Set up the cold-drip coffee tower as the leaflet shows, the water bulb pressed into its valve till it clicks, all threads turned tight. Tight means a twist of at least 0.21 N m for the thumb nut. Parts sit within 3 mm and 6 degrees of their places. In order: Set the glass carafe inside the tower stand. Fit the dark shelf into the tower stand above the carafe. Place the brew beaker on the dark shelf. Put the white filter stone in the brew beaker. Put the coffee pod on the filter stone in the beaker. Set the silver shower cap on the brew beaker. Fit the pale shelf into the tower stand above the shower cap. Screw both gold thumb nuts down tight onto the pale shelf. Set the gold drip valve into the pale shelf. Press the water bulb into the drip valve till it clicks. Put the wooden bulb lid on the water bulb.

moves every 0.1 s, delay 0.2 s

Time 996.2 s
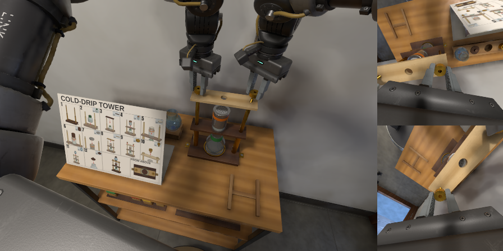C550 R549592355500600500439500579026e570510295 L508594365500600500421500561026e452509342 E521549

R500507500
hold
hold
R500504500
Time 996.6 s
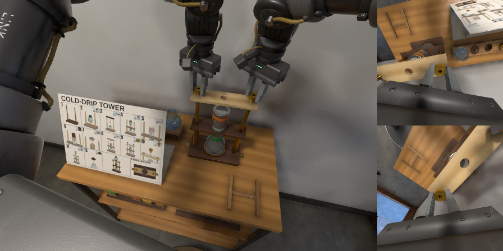C550 R549593356500600501438499579026e571511296 L508594366500600501421500561026e452510343 E521549

R500501500
R500499500
R500497500
R501496500
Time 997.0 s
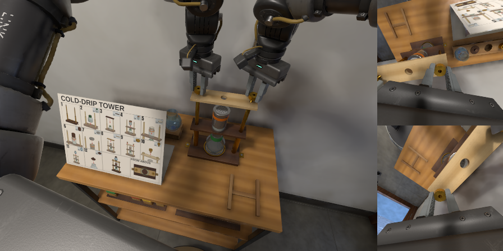C550 R549593355500600500438500579026e570511295 L508594366500600500421500561026e452509342 E521549

R501497500
R501501500
R500505500
R500507500
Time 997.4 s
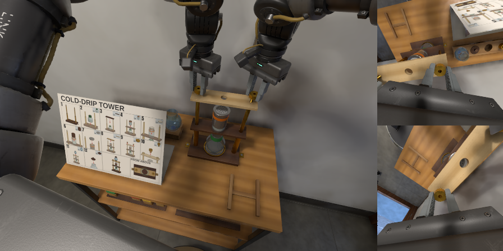C550 R549592356500600500438500579026e570510295 L508594365500600500421500561026e452509342 E521549

R500506500
R501504499
R501501499
hold
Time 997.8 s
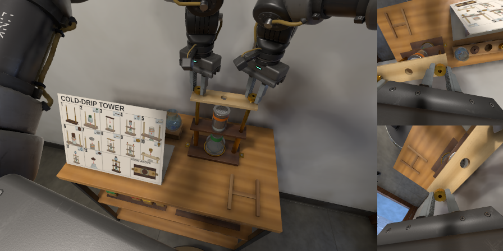C550 R549595356500600500438500579026e571512296 L508594365500600500421500561026e452509342 E521549

R501500499
hold
R501500499500513500500 L500500499500513500500e501495497
R501500499500535500500 L500500499500535500500
R501500499500552500500 L500500499500552500500
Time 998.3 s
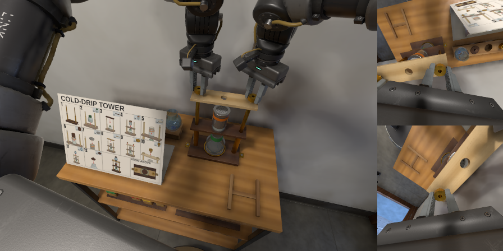C550 R549595356500600500438500579025e571512296 L508594365500600500421500561026e452509342 E521549

R501500499500558500500e503509503 L500500499500558500500e504489493
R501500499500560500500e501504501 L501500499500560500500
R501500499500560500500e500500500 L501500499500560500500e503495497
R501500500500560500500e500499499 L501500499500561500500
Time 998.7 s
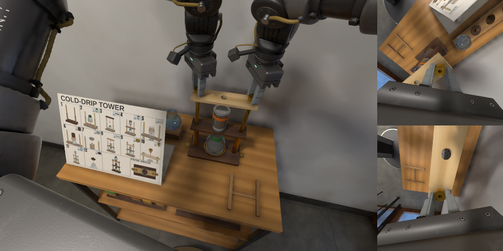C550 R549594356500600500505500600025e572515297 L508594366501600500480500598026e454504339 E521549

R501500500501560500500e501499499 L501500498500560500500e500501501
R501500500501560500500e501500500 L500500498500560500500e500502501
R501500500501560500500e500500500 L500500498500560500500e500502501
R501500500501559500500e500500500 L500500498500560500500e501500500
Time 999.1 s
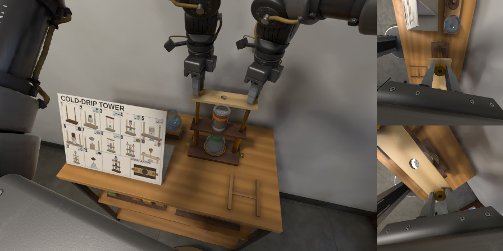C550 R549594356500600500571500571025e572515297 L508594366501600500551500586026e454504338 E521549

R501500500501559500500e500500500 L500500497500560500500e501500501
R501500500501560500500e500500500 L500500497500559500500e499502503
R501500500501560499500e500500500 L500500498500560500500
R501500500500560499500e499500500 L499500499500560500500e500501500
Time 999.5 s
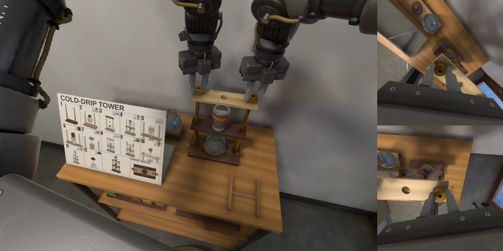C550 R549594355500600500599500485025e572515297 L508594366500600500600500509026e454504339 E521549

R501500500500560500500e499500500 L500500499500560500500
R502500500500560499500e499500500 L500500499500559500500e499501501
R502500500500560499500e500500499 L500500499500560500500
R502500500500560500500e499500500 L500500499500560500500e498502502
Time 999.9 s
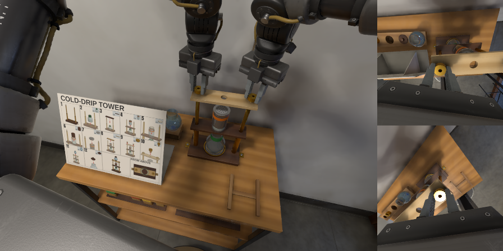C550 R549594356500600500563500423025e572515297 L508594366500600500581500441025e454504338 E521549

R501500500500559500500e499500500 L500500499500560500500
R501500500500560499500e499499500 L500500499500560500500e498502501
R501500500500560499500e499500499 L500500498500559500500
R501500499500560499500e499499500 L500500498500559500500e498502501
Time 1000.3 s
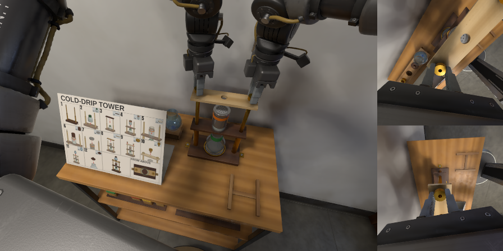C550 R549595356499600500474500403025e572515297 L508594366500600500499500400025e455504338 E521549

R501500499500560500500e500500500 L500500498500560500500
R501500499500559500500e500501500 L500500498500560500500
R501500499500560500500e500501501 L500500498500560500500
R501500499500548500500 L500500498500548500500
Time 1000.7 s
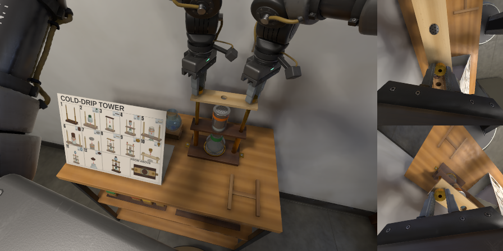C550 R549595356500600500411500454025e572515297 L508594366500600500426500433025e455502337 E521549

R501500499500525500500 L500500498500526500500
hold
hold
hold
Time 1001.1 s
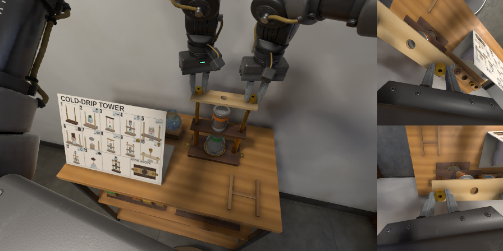C550 R549595356500600500400500505025e572516297 L508595366500600500402500480025e456500336 E521549

R501500499500500500513 L499500498500499500513
hold
hold
R499500499
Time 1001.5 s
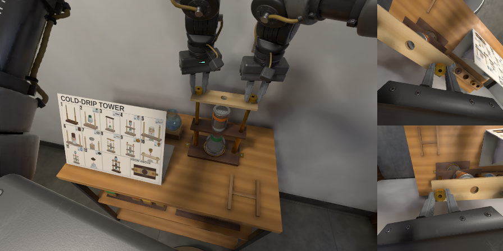C550 R549595356500600500400500507038e572516297 L508595365500600500402500481033e456500336 E521549

R498500500500487500500 L500500500500487500500
R499500500500465500500e495490496 L500500500500465500500
R500500500500447499500 L500500501500448500500
R500499500500441499500 L500500500500442500500
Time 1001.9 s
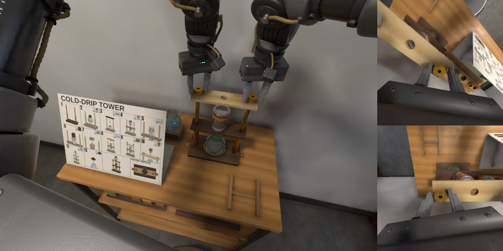C550 R549595356500600500401499486038e571515297 L508595365500600500408500461038e455501337 E521549

R500499500500441500500 L500500500500441500500
R500500500500440500500e499493497 L500500500500440500500
R500500499500440500500e501498499 L501500500500440500500
R500500500500440500500 L501500500500439500500
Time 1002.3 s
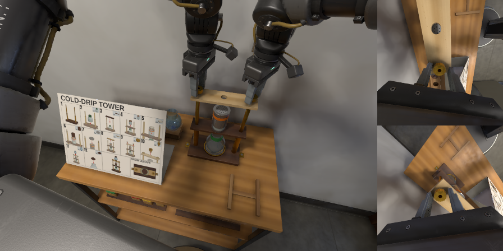C550 R549595356500600500443500418038e569510295 L508594366500600500466500406038e453506340 E521549

R500500500499440500500e499499499 L500500500500440500500
R500499500500440500500e500501501 L500500499500440500500e499502502
R500500500500440500500e501502501 L500500499500440500500
R501500499500440500500e500500500 L500500499500440501500e501499499
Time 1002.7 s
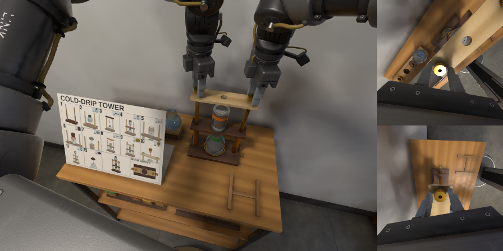C550 R549595356500600500524500403038e569510295 L508595366500600500547500412038e452510342 E521549

R500500499500439500500e500500500 L500500500500440501500
R500500500500440500500e500500501 L501499500500440500500e501498499
R500500500500441500500e500500500 L500500500500440500500
R500500500500440500500e500499500 L500500500500440500500e500497499
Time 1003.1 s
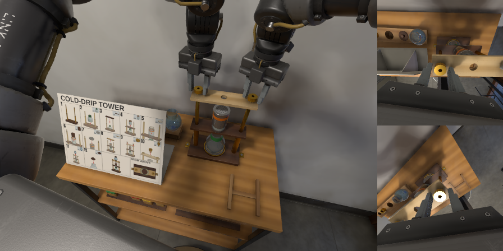C550 R549595356500600500588500452038e569510295 L508594366500600499597500475038e452510342 E521549

R500500500500439500500e500500500 L500500500500440500500
R501500500500440500500e500499500 L501499499500440500500e500497499
R500500499500440500500e500500500 L500500499500439500500e500500500
R500499500500440500500e500500500 L500500500500440500500e500499500
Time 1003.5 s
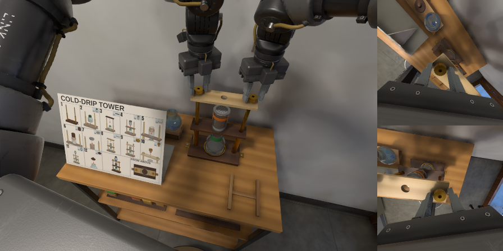C550 R549595356500600500594500533038e569510295 L508594366500600500583500556038e452510342 E521549

R500500500500440500500e500501500 L499500500500441500500e500501500
R500500500500440500500e500500500 L500500500500440500500e500500500
R500500499500440500500e500500500 L500500500500439500500e501500500
R500499500500440500500e500500500 L500499500500440500500e501499500
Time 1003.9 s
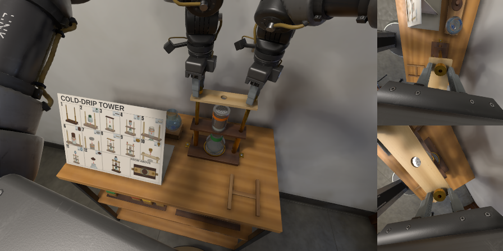C550 R549595356500600500548500588038e569510295 L508594366500600500525500597038e452510342 E521549

R500500500500440500500 L500500500500441500500e501499500
R500500500500440500500 L500500500500440500500
R500500499500453500500 L500500500500452500500e500502501
R500499499500475500500 L500500500500475500500
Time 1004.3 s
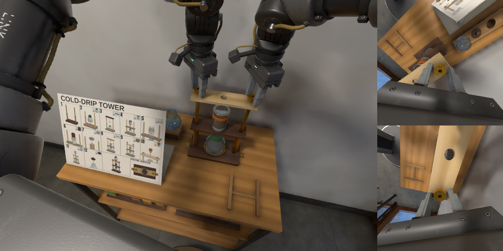C550 R549595356500600500457500590038e568508294 L508595366500600500436500577038e452510343 E521549

L500500499500493500500
hold
hold
R500500501500501500462 L500500500500500500462
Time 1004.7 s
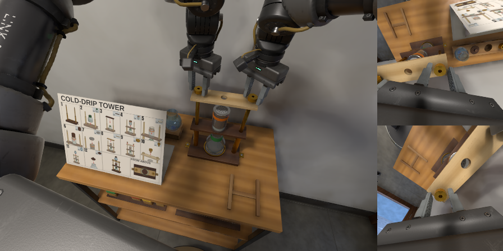C550 R549595356500600500438500579038e568507293 L508595366500600500421500561038e452510343 E521549

hold
hold
R500500499
hold
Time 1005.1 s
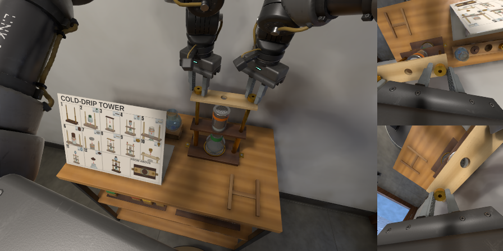C550 R549595356500600500439500579025e568507293 L508595366500600500420500561026e452510342 E521549

hold
R500500499500503500500 L500499500500504500500
R500500499500523500500 L500499500500523500500
R500500499500545500500 L500499500500545500500e502491495
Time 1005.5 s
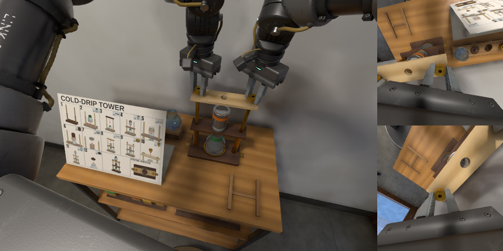C550 R549595356500600500439500579025e568507293 L508595366500600500421500561025e452510342 E521549

R500500499500558500500 L500500500500558500500
R500500499500560500500 L500500500500560500500e504487492
R500500500500560500500 L501499500500560500500
R500500500500560500500 L501499499500560500500
